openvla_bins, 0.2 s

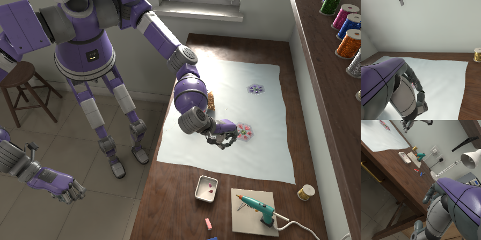R -336 246 727, 15 82 56, 98 -2 -22, 26, tips 16 18 106, 16 75 108, 7 43 74, -10 40 66. L 182 93 869, 27 72 63, -80 54 -27, 0, tips 17 -35 107, 19 -53 107, 7 -45 64, -10 -42 58. Camera 1590, -1 -63 -78

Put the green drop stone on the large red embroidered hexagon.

128 128 128 128 128 128 68 128 128 128 128 128 128 128 128 128 128 128 128 149 109 147 123 121 109 0 128 128 128 128 128 128 128 128 128 128 128 128
